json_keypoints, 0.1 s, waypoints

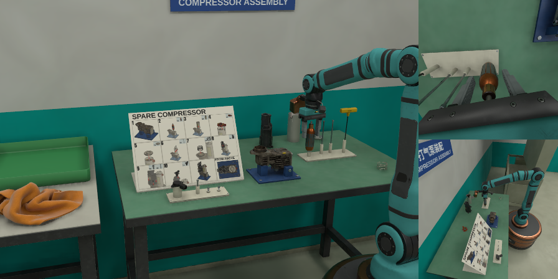R 617 -31 853, 0 0 -100, 0 100 0, 61. Camera -814 1163 1444, 85 -42 -32, -44 -90 0
{"arm": {"points": [616.8, -31.6, 972.7, 616.6, -71.7, 852.6, 616.6, 9.2, 852.8]}}

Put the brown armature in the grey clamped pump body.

{"arm": {"points": [616.9, -31.3, 967.0, 616.8, -71.8, 847.0, 616.8, 9.1, 846.9]}}
